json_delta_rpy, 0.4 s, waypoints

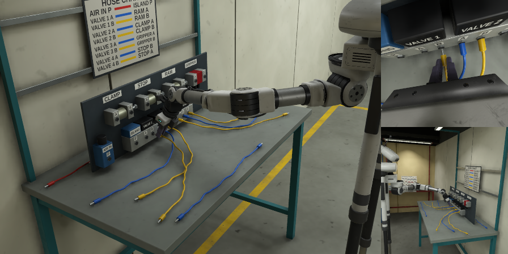R 932 163 64, 49 -1 -87, -1 -100 0, 12. Base. Camera -54 1337 769, 53 -75 -41, -83 -56 -4

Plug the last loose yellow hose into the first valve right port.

{"arm": {"position": {"x": 6.6, "y": 0.4, "z": 0.5}, "rotation": {"roll": 0.0, "pitch": -0.1, "yaw": 0.1}, "grip": 0.00}, "base": {"forward": 0.1, "left": 0.0, "turn_left": 0.0}}
